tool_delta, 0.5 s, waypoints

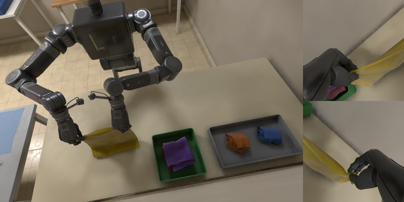R -427 707 215, 0 100 -1, 27 -1 -96, 0, tips 13 44 122, 23 57 126, 4 59 127, -13 50 122, -27 52 109. L -216 689 251, 1 100 0, -6 0 100, 0, tips 15 -42 125, 22 -53 126, 2 -49 125, -12 -47 122, -28 -49 109. Base. Camera 910, -9 87 49, 99 10 0

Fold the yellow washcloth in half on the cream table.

R501489511500500500500t505525487i497483492m500487494r500500500l500500500 L502511511500500500500t504465482i497522490m502510495l500500500 B500500500
